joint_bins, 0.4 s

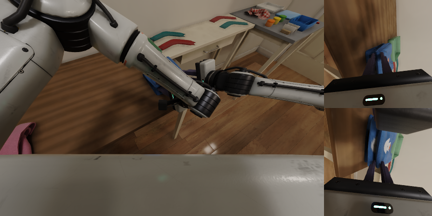R joints 74 56 -91 123 24 -43 -27, 548 -102 61, 73 44 -52, 45 27 85, 20. L joints 106 -15 -120 98 67 -101 54, 480 10 61, 73 44 -53, 45 28 85, 20. Torso joints 268. Base. Head 0 58. Camera 139 0 422, 53 0 -85, 0 -100 0

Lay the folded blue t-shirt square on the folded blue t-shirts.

127 136 128 138 126 127 129 40 128 123 132 129 132 123 132 40 128 128 128 128 128 128
